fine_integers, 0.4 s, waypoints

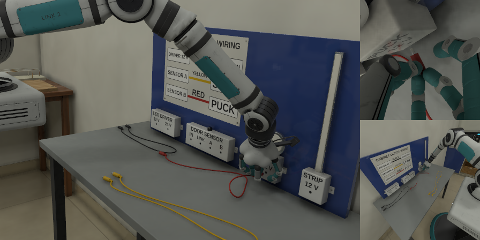R 700 -327 862, 45 28 -85, -89 4 -46, 5, tips 0 -9 144, 37 -11 147, 8 8 145, -8 7 144, -27 -9 146. Base. Camera -113 -912 1301, 62 73 -29, 77 -64 5
70045,-32692,86245,-18656,18043,-1835,484,0,-915,14427,3678,-1076,14728,829,782,14467,-819,691,14410,-2661,-851,14642,0,0,0

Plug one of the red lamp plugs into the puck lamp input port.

70879,-32735,86249,-18650,18048,-1843,0,0,-810,14374,3710,-1077,14735,504,629,14247,-474,657,14232,-2668,-843,14641,-16,41,-1
